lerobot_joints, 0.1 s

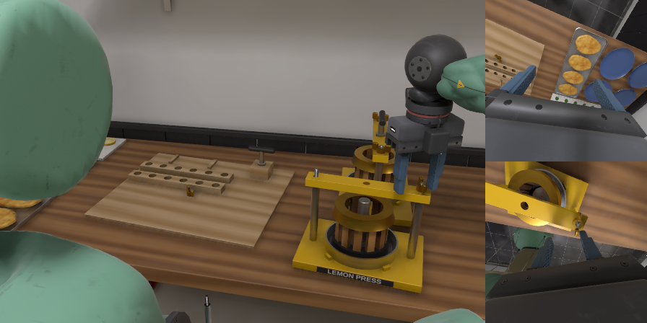R joints 128 76 -112 123 -75 97 27, 582 -430 194, 0 0 -100, 33 -94 0, 51. L joints 117 61 -92 105 108 -107 47, 696 375 317, 0 0 -100, 0 100 0, 110. Torso joints 552. Camera -158 -247 582, 89 14 -43, 15 -99 -2
{"right_j1.pos": 128.2, "right_j2.pos": 76.4, "right_j3.pos": -112.4, "right_j4.pos": 123.2, "right_j5.pos": -75.1, "right_j6.pos": 97.3, "right_j7.pos": 27.0, "right_grip.pos": 46, "left_j1.pos": 116.6, "left_j2.pos": 60.7, "left_j3.pos": -92.0, "left_j4.pos": 104.8, "left_j5.pos": 108.3, "left_j6.pos": -106.7, "left_j7.pos": 46.5, "left_grip.pos": 100, "t1.pos": 551.9}

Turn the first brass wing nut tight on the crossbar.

{"right_j1.pos": 127.5, "right_j2.pos": 75.0, "right_j3.pos": -111.9, "right_j4.pos": 123.7, "right_j5.pos": -74.3, "right_j6.pos": 96.8, "right_j7.pos": 26.3, "right_grip.pos": 45, "left_j1.pos": 116.6, "left_j2.pos": 60.7, "left_j3.pos": -92.0, "left_j4.pos": 104.8, "left_j5.pos": 108.3, "left_j6.pos": -106.7, "left_j7.pos": 46.5, "left_grip.pos": 100, "t1.pos": 552.0}
